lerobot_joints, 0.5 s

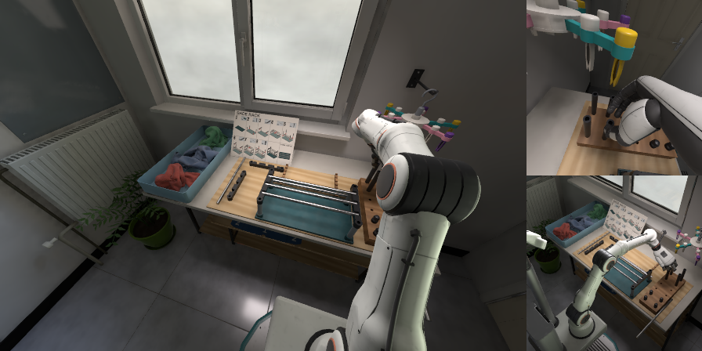R joints 0 31 76 -67 80 102, 768 -160 212, 37 -8 -93, -21 -98 0, 28, tips 21 42 177, 33 91 178, 9 91 178, -14 57 94, -30 56 85. Torso joints 458. Base. Camera 22 181 731, 70 21 -68, 29 -96 0
{"j1.pos": 0.5, "j2.pos": 31.3, "j3.pos": 75.8, "j4.pos": -67.5, "j5.pos": 79.9, "j6.pos": 102.2, "grip.pos": 20, "thumb_x.pos": 21.4, "thumb_y.pos": 41.8, "thumb_z.pos": 176.5, "index_x.pos": 33.4, "index_y.pos": 90.6, "index_z.pos": 177.9, "middle_x.pos": 8.9, "middle_y.pos": 91.1, "middle_z.pos": 177.5, "ring_x.pos": -13.9, "ring_y.pos": 57.3, "ring_z.pos": 93.9, "little_x.pos": -30.3, "little_y.pos": 55.8, "little_z.pos": 84.9, "t1.pos": 458.3, "forward.pos": 0.0, "left.pos": 0.0, "turn_left.pos": 0.0}

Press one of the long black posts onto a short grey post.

{"j1.pos": 0.4, "j2.pos": 32.2, "j3.pos": 77.8, "j4.pos": -67.5, "j5.pos": 77.4, "j6.pos": 105.4, "grip.pos": 20, "thumb_x.pos": 21.5, "thumb_y.pos": 41.6, "thumb_z.pos": 176.6, "index_x.pos": 33.5, "index_y.pos": 90.8, "index_z.pos": 178.0, "middle_x.pos": 8.9, "middle_y.pos": 91.2, "middle_z.pos": 177.5, "ring_x.pos": -14.7, "ring_y.pos": 57.5, "ring_z.pos": 93.5, "little_x.pos": -29.9, "little_y.pos": 55.3, "little_z.pos": 84.7, "t1.pos": 458.2, "forward.pos": 0.1, "left.pos": 0.0, "turn_left.pos": 0.0}
